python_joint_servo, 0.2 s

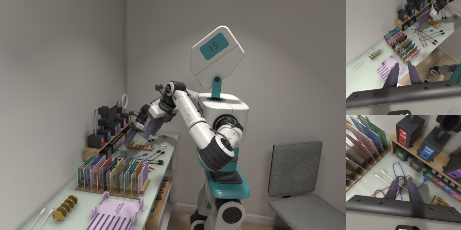R joints 99 61 -116 106 70 -44 37, 563 -277 122, 50 17 -85, 32 -95 0, 30. L joints 103 69 -63 128 109 -86 20, 386 192 379, 38 -37 -85, -70 -71 0, 30. Torso joints 394. Base. Camera 338 1177 767, -5 -96 -29, -100 3 5
right.servo_j([1.735, 1.064, -2.030, 1.852, 1.217, -0.762, 0.638])
right.gripper.move(0.030)
left.servo_j([1.800, 1.211, -1.103, 2.234, 1.896, -1.509, 0.349])
left.gripper.move(0.030)
torso.move(0.394)
base.move(0.000, 0.000, 0.000)

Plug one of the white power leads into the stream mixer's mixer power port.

right.servo_j([1.753, 1.008, -2.051, 1.840, 1.313, -0.718, 0.490])
left.servo_j([1.803, 1.208, -1.101, 2.231, 1.898, -1.513, 0.349])
torso.move(0.392)
